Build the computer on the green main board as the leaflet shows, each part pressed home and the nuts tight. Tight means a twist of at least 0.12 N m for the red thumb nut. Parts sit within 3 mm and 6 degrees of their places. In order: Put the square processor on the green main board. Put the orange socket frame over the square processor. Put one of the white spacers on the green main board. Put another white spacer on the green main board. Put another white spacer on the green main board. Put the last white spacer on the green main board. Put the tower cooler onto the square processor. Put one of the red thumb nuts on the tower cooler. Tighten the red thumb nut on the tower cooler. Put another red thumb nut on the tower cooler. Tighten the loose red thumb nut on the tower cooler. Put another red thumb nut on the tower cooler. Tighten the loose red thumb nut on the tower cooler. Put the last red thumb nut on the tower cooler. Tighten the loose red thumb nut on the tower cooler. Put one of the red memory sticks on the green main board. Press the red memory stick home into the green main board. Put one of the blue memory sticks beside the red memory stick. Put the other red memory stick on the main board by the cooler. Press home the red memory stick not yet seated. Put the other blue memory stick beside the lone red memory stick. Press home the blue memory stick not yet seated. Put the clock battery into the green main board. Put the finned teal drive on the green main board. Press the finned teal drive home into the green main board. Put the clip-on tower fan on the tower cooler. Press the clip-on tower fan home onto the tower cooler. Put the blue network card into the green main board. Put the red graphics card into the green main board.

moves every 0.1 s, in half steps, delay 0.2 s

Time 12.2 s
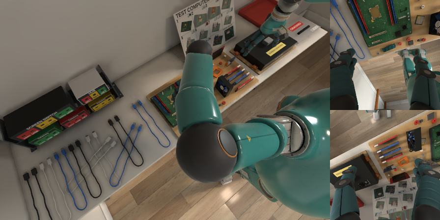C565 R602641383500600499403499476126t500425646i512574647m488574647e676593386 L521648328500600499597500525126t500575645i512426647m488426647e513569256

hold
B500501501
B500503502
B499507504
B499511506
B498515508
B498518509
B497520511
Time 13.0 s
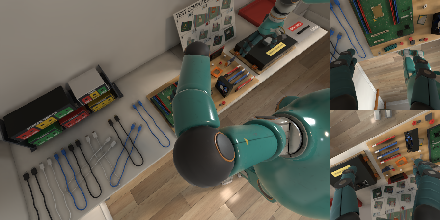C565 R597641382500600499403499474126t500425646i512574647m488574647e670593386 L517648325500600499596500527126t500575645i512426647m488426647e509569253

B497523513
B497526515
B497529516
B496531517
B495533518
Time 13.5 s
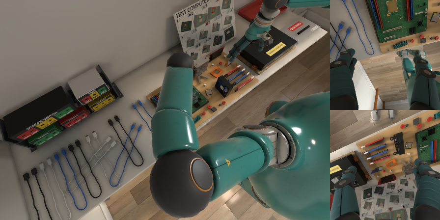C565 R581641375500600499405499470126t500425646i512574647m488574647e652593382 L504648315500600499595500531126t500575645i512426647m488426647e498569241

B495535519
B495536520
B495537521
B495538522
B495539521
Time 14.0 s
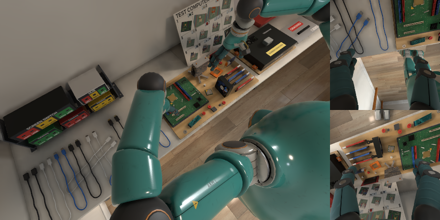C565 R556641364500600499407500463126t500425646i512574647m488574647e627593376 L484648298500600499593500538126t500575645i512426647m488426647e484569224

B495539521
B495539522
B495539522
B495538521
B496536520
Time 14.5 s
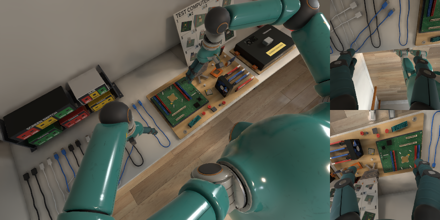C565 R530641349500600499411500455126t500425646i512574647m488574647e599593367 L463648277500600499589500545126t500575645i512426647m488426647e469569204

B496535519
B496533518
B496531518
B496529517
B496527515
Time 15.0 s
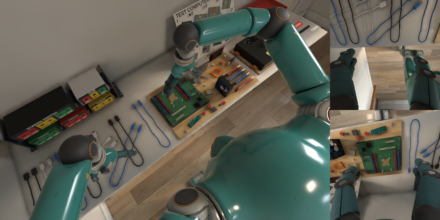C565 R507641334500600499414500449126t500425646i512574647m488574647e575593357 L446648258500600499586500552126t500575645i512426647m488426647e457569185

B497524513
B498521511
B498518510
B498515508
B499511506
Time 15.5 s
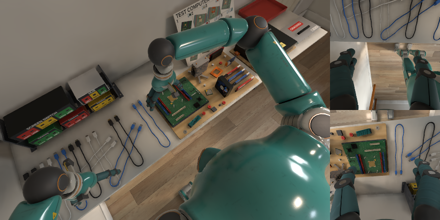C565 R492641322500600499417500445126t500425646i512574647m488574647e560593350 L435648243500600499583500556126t500575645i512426647m488426647e450569172

B499508504
B499504503
hold
hold
hold
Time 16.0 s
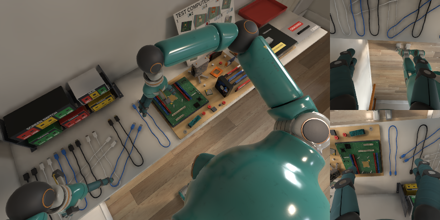C565 R487641318500600499418500443126t500425646i512574647m488574647e555593347 L431648238501600499582500558126t500575645i512426647m488426647e448569168

hold
hold
hold
hold
R521514516
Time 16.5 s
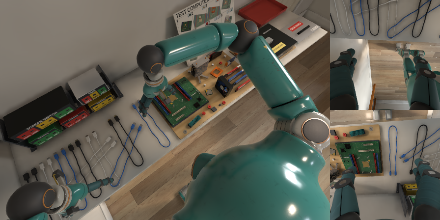C565 R487641318500600499418500443126t500425646i512574647m488574647e556593347 L431648238500600499582500558126t500575645i512426647m488426647e448569168

R541528533
R557540545
R564544552500498500500
R567546555
R568546553e580518523
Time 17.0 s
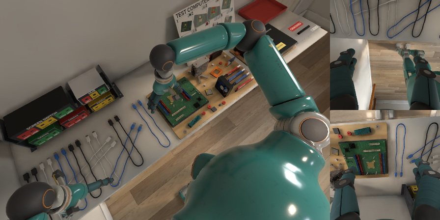C565 R498649327500600499418499443126t500425646i512574647m488574647e568598354 L431648238501600499582500558126t500575645i512426647m488426647e448569168

R568548553
R565544551503500499500
R548534540
R528518523
R511508509
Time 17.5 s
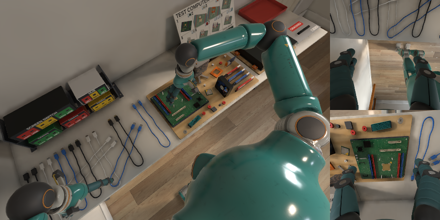C565 R515661341500600500418500442126t500425646i512574647m488574647e588604358 L431648238500600499582500558126t500575645i512426647m488426647e448569168

hold
hold
hold
hold
hold
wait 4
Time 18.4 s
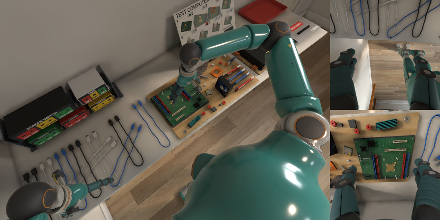C565 R516662342500600500418500442126t500425646i512574647m488574647e589604358 L431648238500600499582500558126t500575645i512426647m488426647e448569168

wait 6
R521504511500482500500t500508500i500492500m500492500
R548512526498462499500t500512500i500488500m500488500
R571534541498442499500t500511500i500489500m500489500
R588556549500428500500t500509499i500490499m500490499
R596566554500422500500t500507500i500489500m500489500
R597566552500422500500t500506500i500489500m500489500e598510477
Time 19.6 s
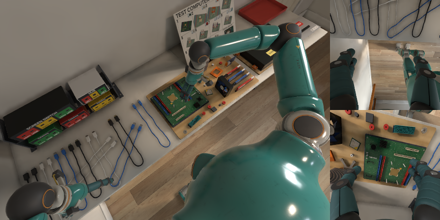C565 R530669350500600500447500415105t500438646i512560647m488560647e605608358 L431648238501600499582500558126t500575645i512426647m488426647e448569168

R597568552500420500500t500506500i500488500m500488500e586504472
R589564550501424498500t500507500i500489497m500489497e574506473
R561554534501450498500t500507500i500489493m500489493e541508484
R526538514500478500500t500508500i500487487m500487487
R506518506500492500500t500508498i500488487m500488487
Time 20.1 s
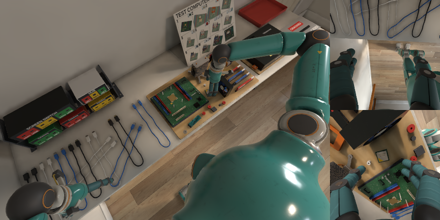C565 R553686362500600499508499400077t500448646i512542644m488542644e625610352 L431648238501600499582500558126t500575645i512426647m488426647e449569168

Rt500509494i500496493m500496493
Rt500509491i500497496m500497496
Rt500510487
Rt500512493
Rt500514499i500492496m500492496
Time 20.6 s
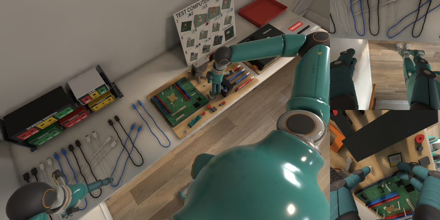C565 R554688363500600499512499401052t500463637i512531632m488531632e626611351 L431648238500600499582500558126t500575645i512426647m488426647e449569168

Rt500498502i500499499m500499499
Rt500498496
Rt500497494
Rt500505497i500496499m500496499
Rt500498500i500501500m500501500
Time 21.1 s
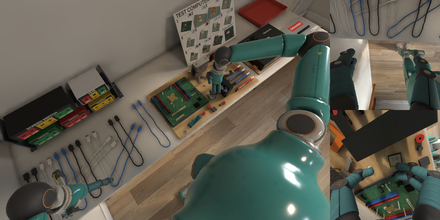C565 R554688363500600499512499401040t500470630i512527630m488527630e626611351 L431648238500600499582500558126t500575645i512426647m488426647e449569168

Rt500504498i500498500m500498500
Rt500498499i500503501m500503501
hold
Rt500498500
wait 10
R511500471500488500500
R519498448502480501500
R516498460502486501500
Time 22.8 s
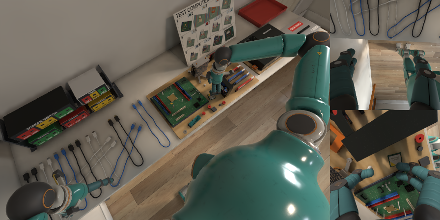C565 R555688361500600499515499401044t500469629i512530630m488530630e627610351 L431648238500600499582500558126t500575645i512426647m488426647e449569168

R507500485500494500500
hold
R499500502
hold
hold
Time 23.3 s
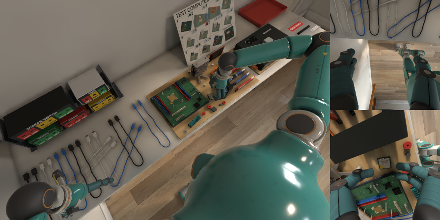C565 R557688356500600500522500402044t500469629i512530631m488530631e629610350 L431648238500600499582500558126t500575645i512426647m488426647e449569168

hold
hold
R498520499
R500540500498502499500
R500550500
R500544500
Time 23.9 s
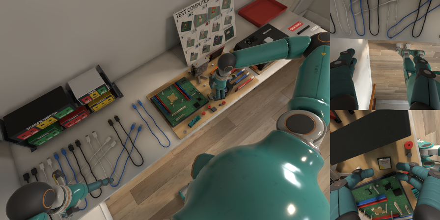C565 R557692356500600499521499402044t500469629i512530631m488530631e628612350 L431648238500600499582500558126t500575645i512426647m488426647e449569168

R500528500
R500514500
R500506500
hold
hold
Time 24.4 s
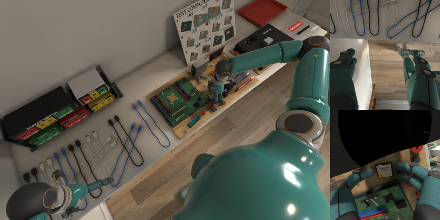C565 R557699356500600499521499402044t500469629i512530631m488530631e627615351 L431648238500600499582500558126t500575645i512426647m488426647e449569168

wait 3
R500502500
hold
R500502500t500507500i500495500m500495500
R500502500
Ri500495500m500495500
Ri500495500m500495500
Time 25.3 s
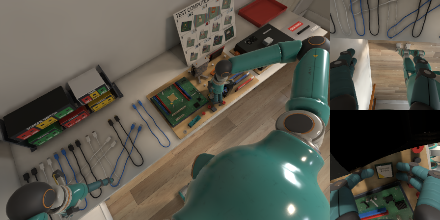C565 R557700356500600499521499402039t500472629i512528631m488528631e627615351 L431648238500600499582500558126t500575645i512426647m488426647e449569168

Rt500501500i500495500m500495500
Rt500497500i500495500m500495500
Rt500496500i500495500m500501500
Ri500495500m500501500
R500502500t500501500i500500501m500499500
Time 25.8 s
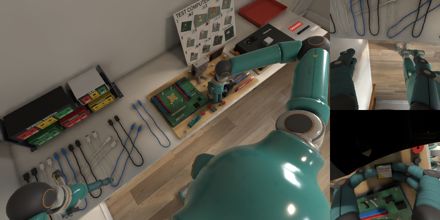C565 R557700356500600499521499402030t500475629i512521630m488522631e627615351 L431648238500600499582500558126t500575645i512426647m488426647e449569168

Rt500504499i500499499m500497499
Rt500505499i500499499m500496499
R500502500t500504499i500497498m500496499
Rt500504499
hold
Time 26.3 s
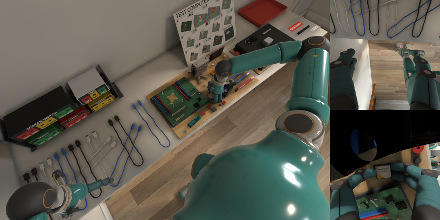C565 R557700356500600499521499402029t500475629i512520631m488521631e627615351 L431648238500600499582500558126t500575645i512426647m488426647e449569168

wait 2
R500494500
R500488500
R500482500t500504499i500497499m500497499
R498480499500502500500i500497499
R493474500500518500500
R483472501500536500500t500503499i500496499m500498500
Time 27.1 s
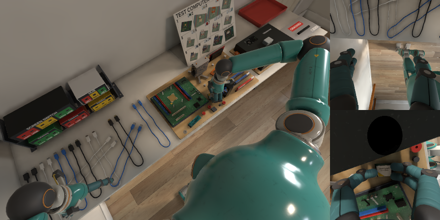C565 R557697356500600499521499402025t500477629i512519630m488518630e627614351 L431648238500600499582500558126t500575645i512426647m488426647e449569168

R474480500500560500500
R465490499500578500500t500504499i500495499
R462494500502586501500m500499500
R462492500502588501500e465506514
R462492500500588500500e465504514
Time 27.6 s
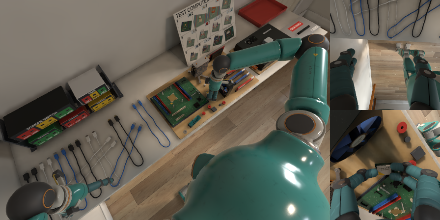C565 R550692356500600499472499404023t500477629i512519631m488516630e622615353 L431648238500600499582500558126t500575645i512426647m488426647e449569168

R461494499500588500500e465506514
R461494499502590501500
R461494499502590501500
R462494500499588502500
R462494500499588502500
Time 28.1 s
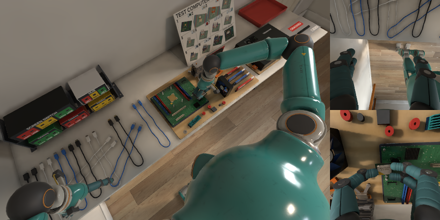C565 R540690355500600500411500455023t500478629i512519632m488516630e612617357 L431648238500600499582500558126t500575645i512426647m488426647e449569168

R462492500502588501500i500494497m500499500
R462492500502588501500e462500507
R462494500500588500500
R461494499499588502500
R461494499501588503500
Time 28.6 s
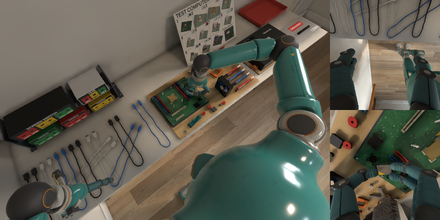C565 R530688355500600501406500535022t500478630i512519631m488515630e603619359 L431648238500600499582500558126t500575645i512426647m488426647e449569168

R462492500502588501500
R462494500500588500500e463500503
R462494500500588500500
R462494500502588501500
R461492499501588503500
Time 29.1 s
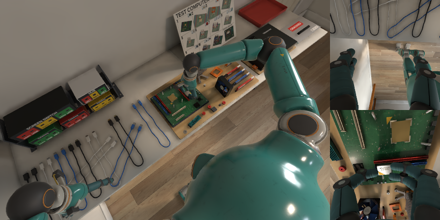C565 R519687355500600500461500592022t500478630i512519631m488515629e592620360 L431648238500600499582500558126t500575645i512426647m488426647e449569168

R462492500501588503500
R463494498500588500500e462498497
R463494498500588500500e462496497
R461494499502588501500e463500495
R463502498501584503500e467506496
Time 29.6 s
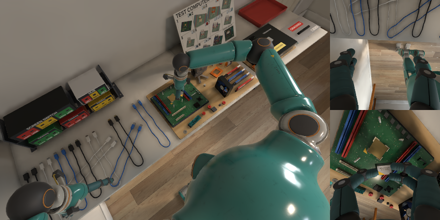C565 R509685355501600500541500591022t500478630i512519631m488515629e582621359 L431648238500600499582500558126t500575645i512426647m488426647e449569168

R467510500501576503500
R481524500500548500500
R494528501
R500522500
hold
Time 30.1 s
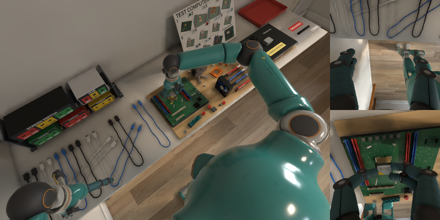C565 R501688354501600500586499551022t500478630i512519631m488515629e576624358 L431648238500600499582500558126t500575645i512426647m488426647e449569168

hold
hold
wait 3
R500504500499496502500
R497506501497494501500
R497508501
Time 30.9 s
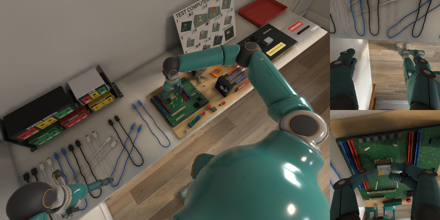C565 R501690354500600500585500553022t500478630i512519631m488515629e576625358 L431648238500600499582500558126t500575645i512426647m488426647e449569168

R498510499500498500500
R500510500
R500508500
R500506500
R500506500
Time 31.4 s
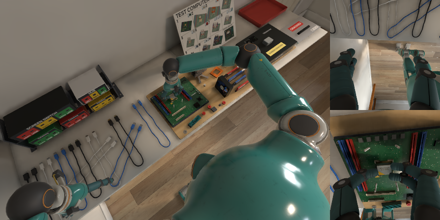C565 R501692354500600499584500554022t500478630i512519631m488515629e576626358 L431648238500600499582500558126t500575645i512426647m488426647e449569168

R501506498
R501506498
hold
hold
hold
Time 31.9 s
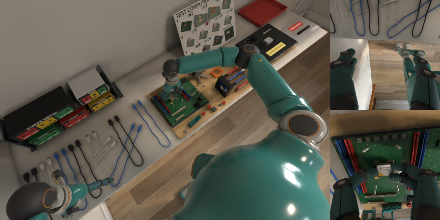C565 R501694354500600499584500554022t500478630i512519631m488515629e576627358 L431648238500600499582500558126t500575645i512426647m488426647e449569168

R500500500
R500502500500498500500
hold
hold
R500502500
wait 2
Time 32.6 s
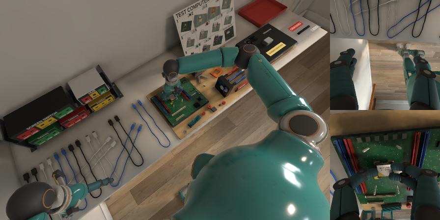C565 R501694354500600499583500555022t500478630i512519631m488515629e575627358 L431648238500600499582500558126t500575645i512426647m488426647e449569168

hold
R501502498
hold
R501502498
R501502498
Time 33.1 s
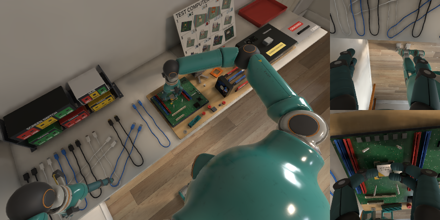C565 R501694354500600499583500555022t500478630i512519631m488515629e575627358 L431648238500600499582500558126t500575645i512426647m488426647e449569168

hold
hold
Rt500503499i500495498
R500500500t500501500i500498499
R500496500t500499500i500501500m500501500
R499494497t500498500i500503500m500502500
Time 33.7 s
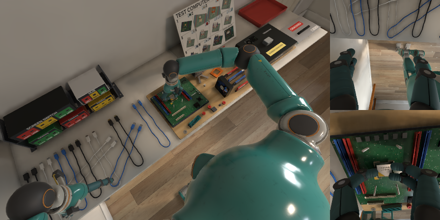C565 R501694354500600499584500555022t500477630i512519631m488515629e576627358 L431648238500600499582500558126t500575645i512426647m488426647e449569168

R500494496t500496500i500504500m500504500
R500496496t500494500i500507500m500510501
R502498497t500497500
hold
R500500500
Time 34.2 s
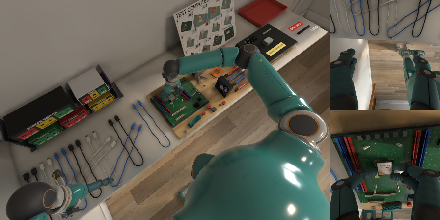C565 R501693353500600499583500555032t500473630i512524631m488521630e576627358 L431648238500600499582500558126t500575645i512426647m488426647e449569168

Rt500509499i500495499m500496500
Rt500508499i500489499m500494500
Rt500506500i500492500m500495500
R500502500i500495500m500495500
Ri500497500m500495500
